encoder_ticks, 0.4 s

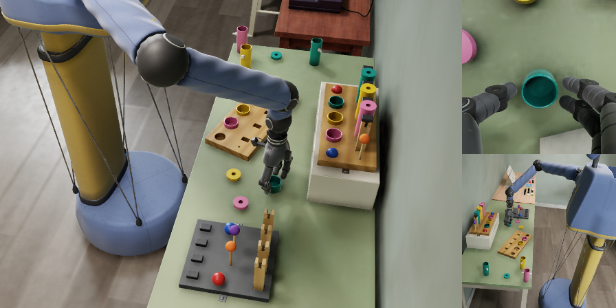R joints 85 43 -122 93 -55 -6 65, 741 -332 39, 1 0 -100, 26 97 0, 62, tips 0 -43 176, 15 42 178, -15 41 178. Torso joints 874. Base. Camera 946 -1529 1353, -20 68 -70, 96 29 1
3021,2532,664,3107,1419,1984,2784,62,0,-43,176,15,42,178,-15,41,178,874,0,0,2048

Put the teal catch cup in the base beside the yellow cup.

3021,2533,664,3108,1420,1983,2784,47,0,-32,176,15,31,178,-15,31,178,874,0,0,2048
